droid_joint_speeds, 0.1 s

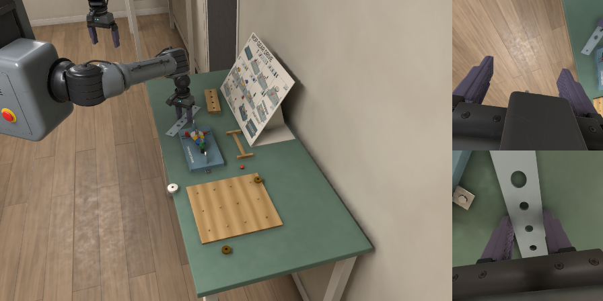R joints 81 28 -114 59 -62 7 132, 583 -288 14, -1 0 -100, 13 99 0, 43. L joints 124 4 -115 77 -77 38 160, 530 20 372, 0 0 -100, 0 -100 0, 94. Torso joints 609. Base. Camera -751 -927 1067, 72 23 -65, 31 -95 0

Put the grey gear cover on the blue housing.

[0.17, 0.13, 0.09, 0.23, -0.18, -0.04, 0.04, 0.65, 0.00, -0.01, 0.00, -0.02, 0.00, 0.00, -0.01, 0.00, 0.001, 0.000, 0.000, 0.00]
